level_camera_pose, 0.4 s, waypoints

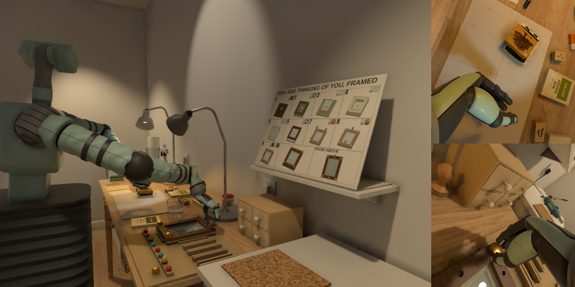R -19 390 995, 1 100 0, 78 -1 -62, 20, tips 12 22 105, 18 55 106, 3 54 106. L -357 333 1387, 88 42 23, 47 -85 -24, 13, tips 10 -16 105, 17 -43 105, 3 -42 105. Base. Camera 445, 0 9 100, 100 1 0
R495598499501600500578499438020t500500500i500500500m500500500 L411583597588542523547415476013t500500500i500500500m500500500 B500500500

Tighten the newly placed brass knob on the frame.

R495595499500600500600500506030t501496499i500507499m500506500 Li500501500m500501500
